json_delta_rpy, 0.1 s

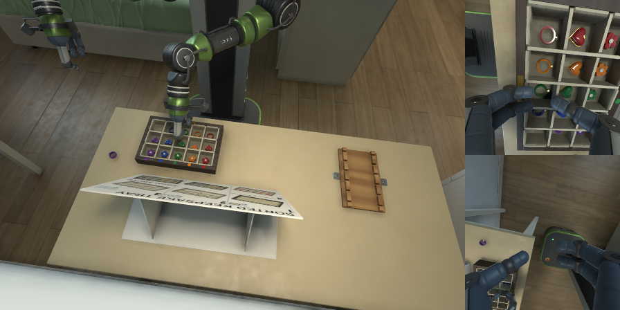R 321 -380 172, 0 0 -100, -95 -30 0, 37, tips 0 -28 130, 12 26 130, -12 26 131. L 424 -59 33, 4 0 -100, 100 -2 4, 23, tips 0 20 129, 12 -20 131, -12 -20 131. Base. Camera 876 128 730, -48 -3 -88, -11 99 3

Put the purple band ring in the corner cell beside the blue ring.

{"left": {"grip": 0.28}}
